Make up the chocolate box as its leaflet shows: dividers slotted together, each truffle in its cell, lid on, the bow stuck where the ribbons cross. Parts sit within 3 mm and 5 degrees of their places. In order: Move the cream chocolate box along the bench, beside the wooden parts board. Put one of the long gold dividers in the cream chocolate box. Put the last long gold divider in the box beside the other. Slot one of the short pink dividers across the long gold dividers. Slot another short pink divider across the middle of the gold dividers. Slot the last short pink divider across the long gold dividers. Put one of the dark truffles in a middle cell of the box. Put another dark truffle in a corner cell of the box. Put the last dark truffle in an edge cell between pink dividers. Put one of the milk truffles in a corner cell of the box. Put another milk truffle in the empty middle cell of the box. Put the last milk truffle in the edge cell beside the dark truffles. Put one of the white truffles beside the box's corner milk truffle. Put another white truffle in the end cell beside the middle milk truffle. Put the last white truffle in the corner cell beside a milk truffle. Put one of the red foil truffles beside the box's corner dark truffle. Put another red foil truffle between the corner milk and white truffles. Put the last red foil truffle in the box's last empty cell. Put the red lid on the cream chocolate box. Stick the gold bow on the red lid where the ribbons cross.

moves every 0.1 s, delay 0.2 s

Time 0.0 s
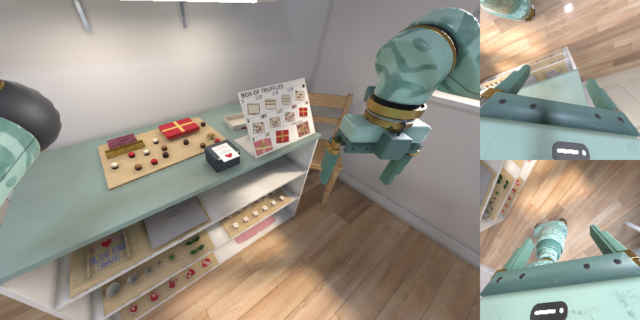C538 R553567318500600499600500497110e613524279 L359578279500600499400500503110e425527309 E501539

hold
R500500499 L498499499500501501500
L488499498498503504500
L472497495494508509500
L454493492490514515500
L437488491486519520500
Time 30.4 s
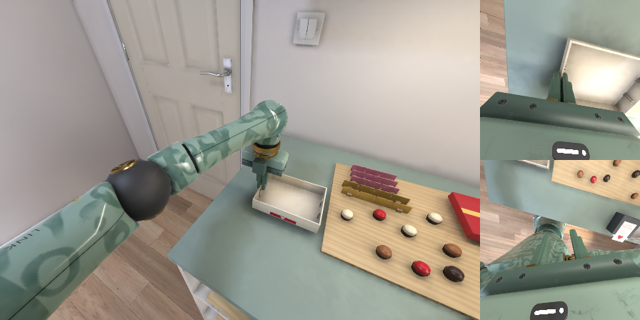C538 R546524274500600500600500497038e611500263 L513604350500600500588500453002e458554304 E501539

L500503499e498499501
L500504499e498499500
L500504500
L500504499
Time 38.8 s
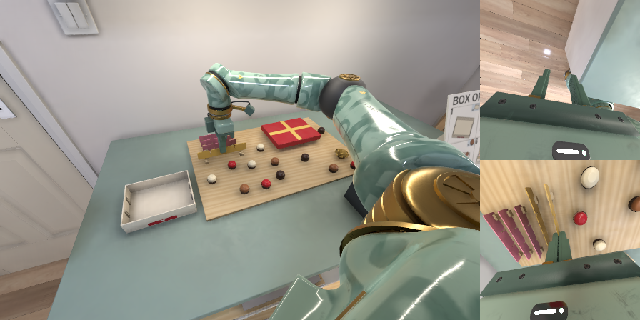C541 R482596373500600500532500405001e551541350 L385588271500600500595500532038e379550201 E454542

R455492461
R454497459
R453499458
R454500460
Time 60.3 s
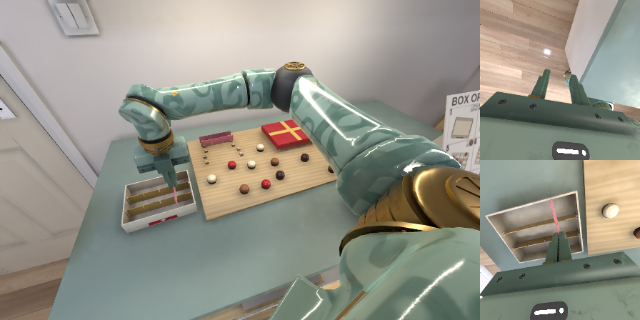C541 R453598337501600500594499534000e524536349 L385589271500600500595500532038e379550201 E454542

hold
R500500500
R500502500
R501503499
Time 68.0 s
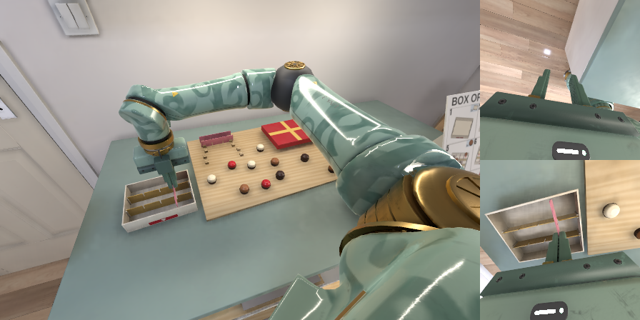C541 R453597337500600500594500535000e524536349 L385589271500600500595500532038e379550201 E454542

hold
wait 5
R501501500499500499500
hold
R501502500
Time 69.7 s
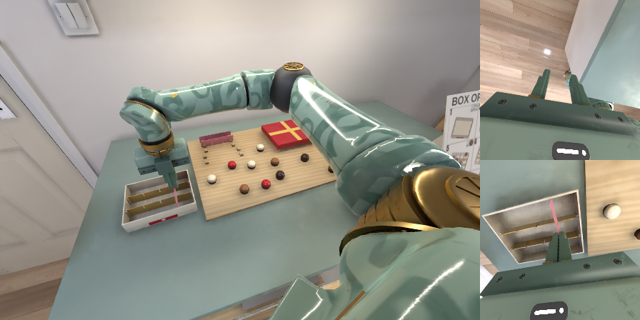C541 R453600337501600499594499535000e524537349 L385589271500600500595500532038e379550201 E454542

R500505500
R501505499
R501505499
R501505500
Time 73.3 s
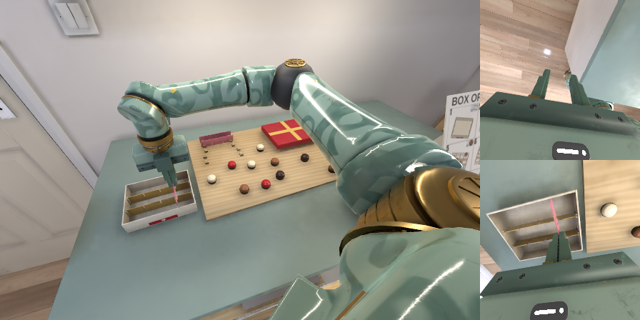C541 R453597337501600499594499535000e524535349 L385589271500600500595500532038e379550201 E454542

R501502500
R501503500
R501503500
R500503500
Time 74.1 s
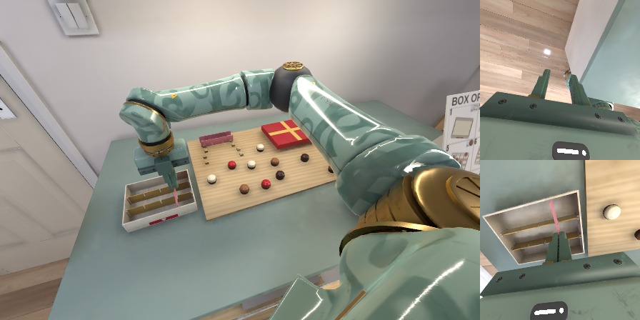C541 R453600337502600500594499535000e523537349 L385589271500600500595500532038e379550201 E454542

R500505500
R500505499
R501505499
R501505500
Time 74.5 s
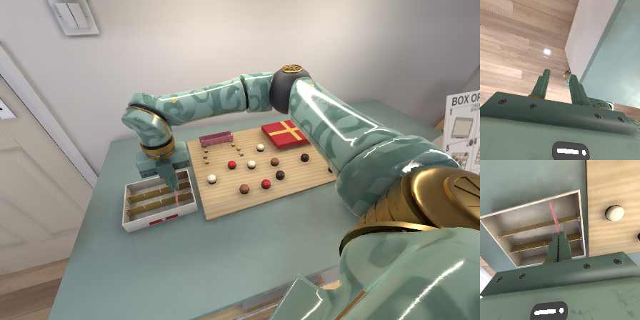C541 R453602337502600500594499535000e523538349 L385589271500600500595500532038e379550201 E454542

R501505500
R500505499
R500505499
R500504500
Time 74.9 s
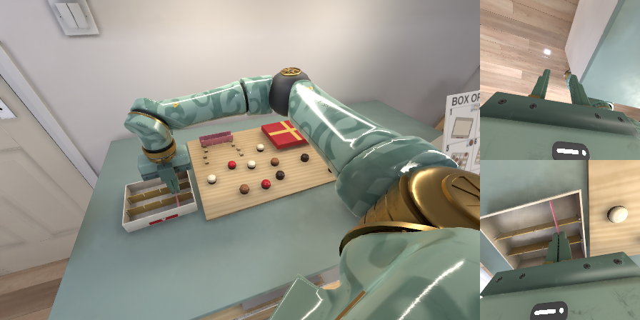C541 R453605337502600499594499535000e523539349 L385589271500600500595500532038e379550201 E454542

R500503500
R501503500
R501503500
R501504500
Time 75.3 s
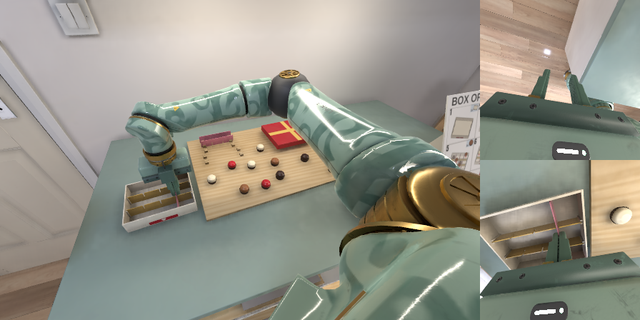C541 R453606337501600499594499535000e523540349 L385589271500600500595500532038e379550201 E454542

hold
R500500500500500500500
hold
hold
hold
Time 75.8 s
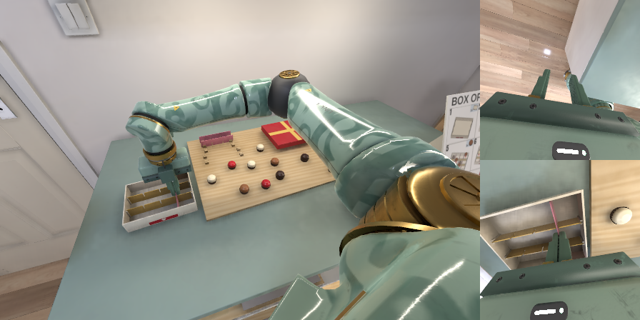C541 R453606337502600499594499535000e523540349 L385589271500600500595500532038e379550201 E454542

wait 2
R501494499
R501488499
R501482499
R501480499
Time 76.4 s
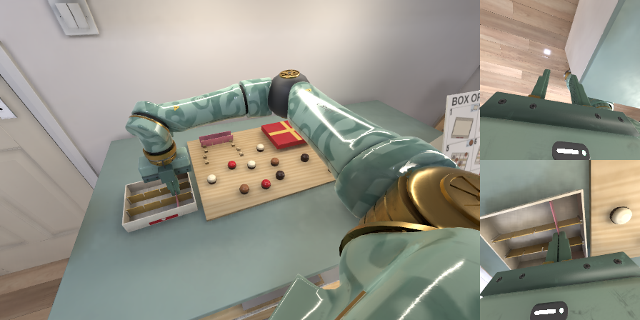C541 R453605337502600499594499535000e523539349 L385589271500600500595500532038e379550201 E454542

R500484499
R500489500
R500494500
hold
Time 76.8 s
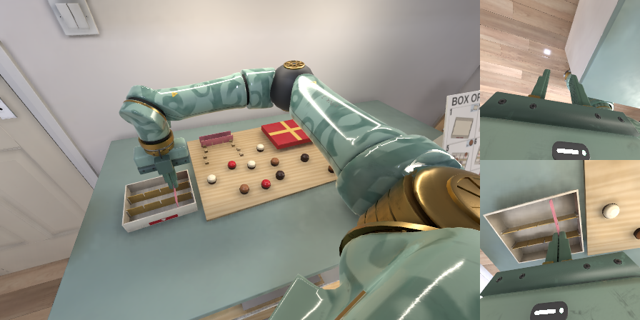C541 R453598337501600499594499535000e524535349 L385589271500600500595500532038e379550201 E454542

hold
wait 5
R501500500501499501500
R501502500
R501503500
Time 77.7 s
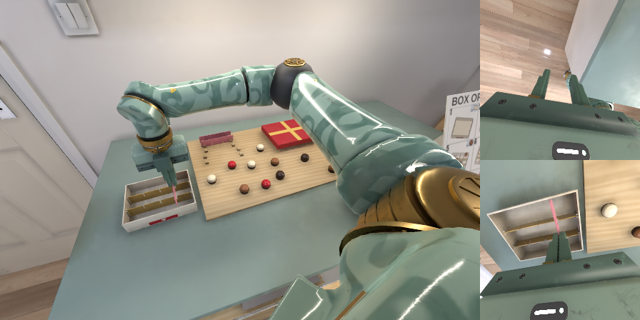C541 R453597337501600499594499535000e524535349 L385589271500600500595500532038e379550201 E454542

R501503500
R501503500
R500502500
R500502500
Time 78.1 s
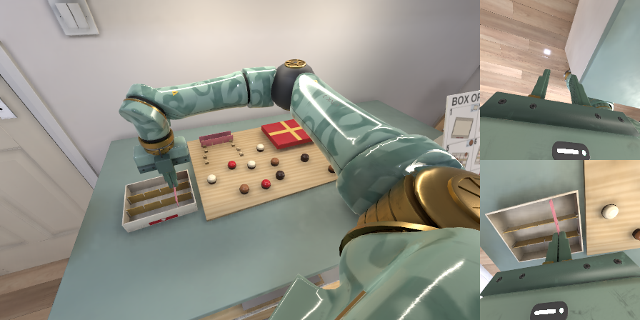C541 R453598337501600500594499535000e524536349 L385589271500600500595500532038e379550201 E454542

R500503499
R501504499
R501504500
R500505500
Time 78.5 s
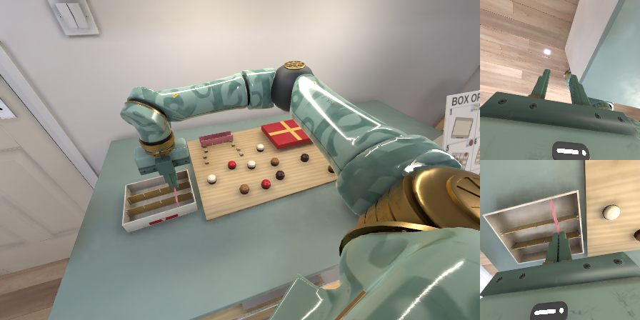C541 R453600337501600500594499535000e524536349 L385589271500600500595500532038e379550201 E454542

R500505500
R501505499
R501505499
R500505500
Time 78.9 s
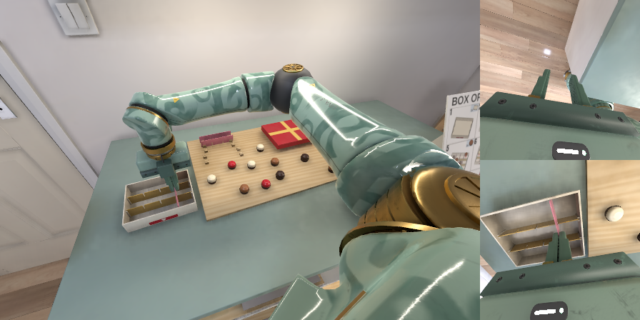C541 R453602337501600500594499535000e524538349 L385589271500600500595500532038e379550201 E454542

R500505500
R501505499
R501505499
R500504500
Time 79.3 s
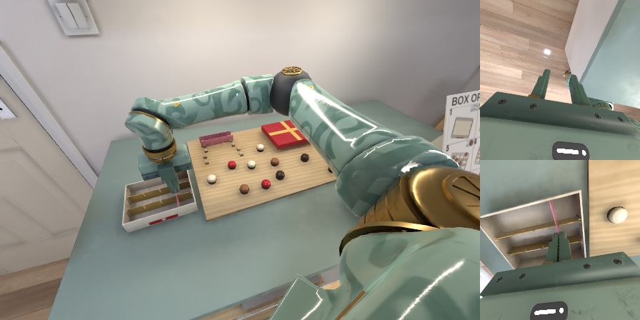C541 R453605337501600500594499535000e524539349 L385589271500600500595500532038e379550201 E454542

R500503500
R500503500
R501503500
R501504500
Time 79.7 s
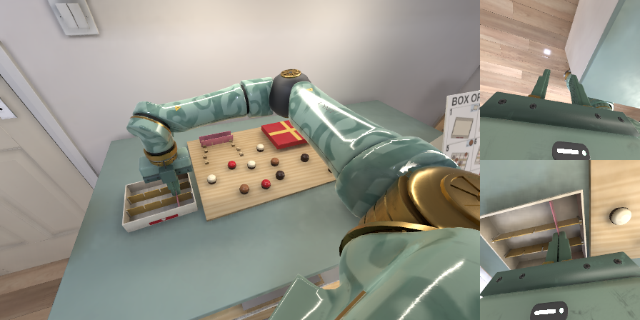C541 R453606337501600500594500535000e523540349 L385589271500600500595500532038e379550201 E454542

hold
R500500500500500500500
hold
hold
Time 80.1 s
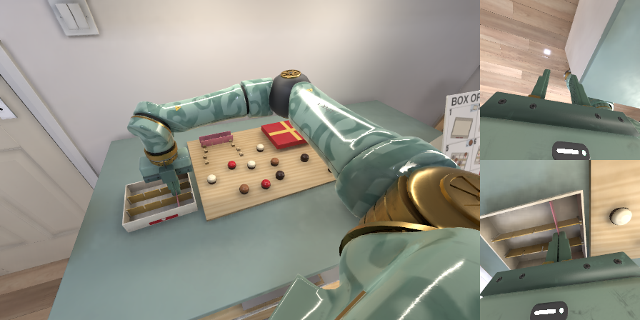C541 R453606337501600499594500535000e523540349 L385589271500600500595500532038e379550201 E454542

hold
hold
hold
hold
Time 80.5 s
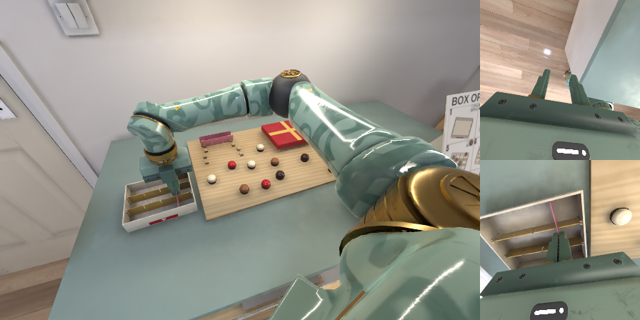C541 R453606337501600499594500535000e524540349 L385589271500600500595500532038e379550201 E454542

R501494499501500500500
R501487499
R501482499
R500481499
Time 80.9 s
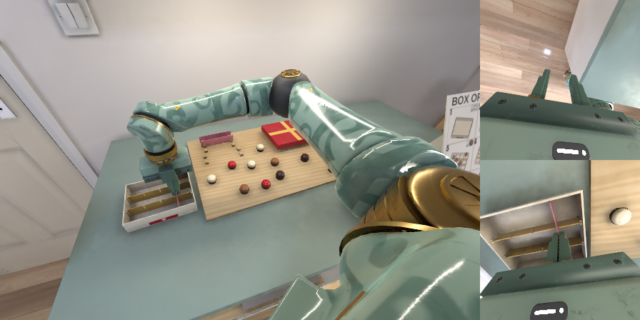C541 R453605337501600500594499535000e524538349 L385589271500600500595500532038e379550201 E454542

R500484500
R500489500
R500494500
hold
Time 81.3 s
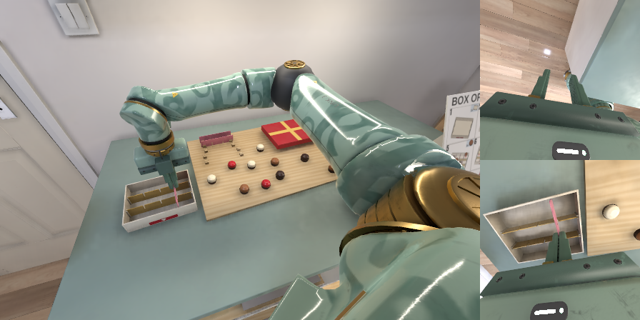C541 R453598337501600500594499535000e524535349 L385589271500600500595500532038e379550201 E454542

R501499499
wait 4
R500500500
hold
R501501500
R501502500
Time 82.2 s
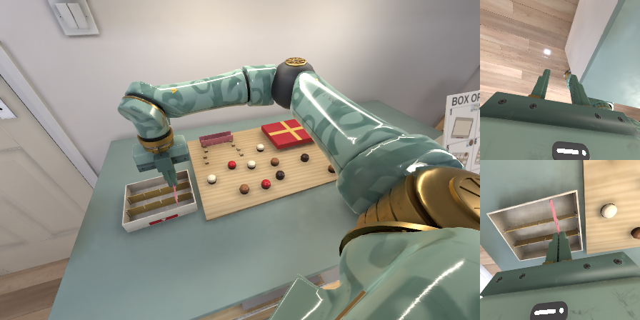C541 R453597337501600500594499535000e524534349 L385589271500600500595500532038e379550201 E454542

R500503500
R500503500
R500503499
R501503499
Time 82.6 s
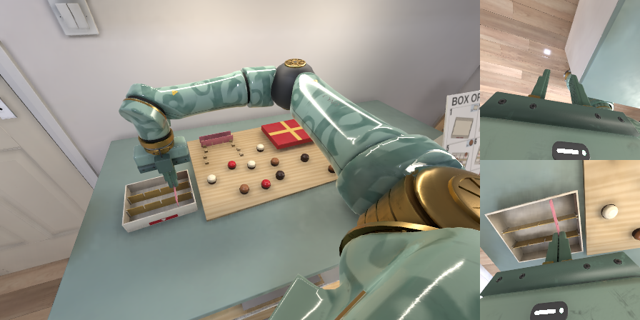C541 R453598337501600500594499535000e524535349 L385589271500600500595500532038e379550201 E454542

R501503500
R500503500
R500504500
R501505500
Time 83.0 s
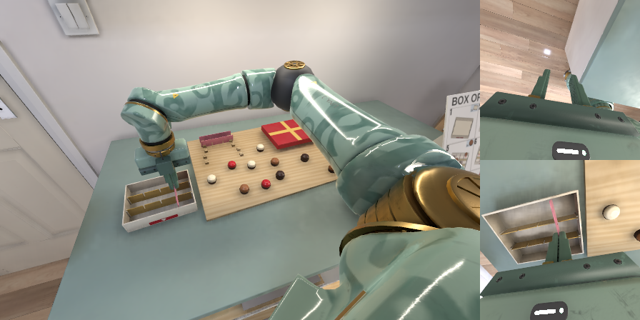C541 R453600337501600500594499535000e524536349 L385589271500600500595500532038e379550201 E454542

R501505500
R500505499
R500505499
R500505500
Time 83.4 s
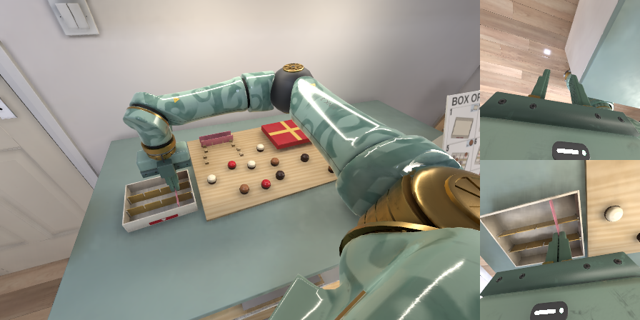C541 R453602337501600500594499535000e524537349 L385589271500600500595500532038e379550201 E454542

R501505500
R501505499
R501505499
R500504500
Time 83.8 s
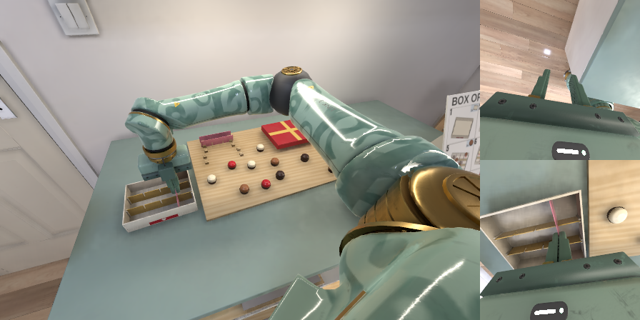C541 R453605337501600500594499535000e524539349 L385589271500600500595500532038e379550201 E454542

R500503500
R500503499
R501503499
R501504499
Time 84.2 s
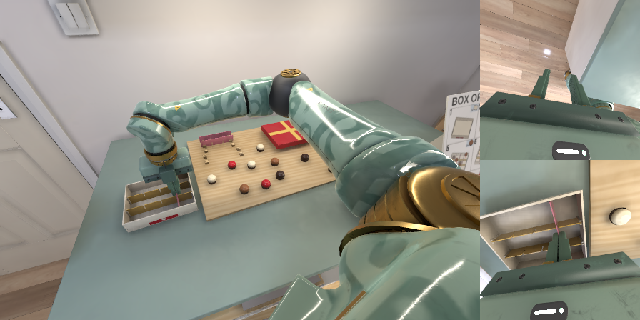C541 R453606337501600500594499535000e523540349 L385589271500600500595500532038e379550201 E454542

hold
R500500500500500500500
hold
hold
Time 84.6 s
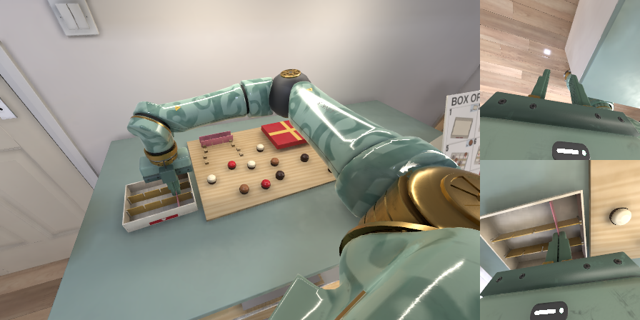C541 R453606337501600499594499535000e523540349 L385589271500600500595500532038e379550201 E454542

R501500499
hold
hold
R501500499500500500515
hold
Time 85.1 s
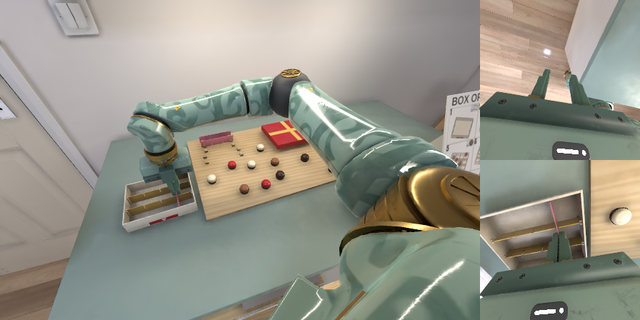C541 R453606337501600499594499535000e524540349 L385589271500600500595500532038e379550201 E454542

hold
R500499500
R500497500
R500489500
R501481500500501500500
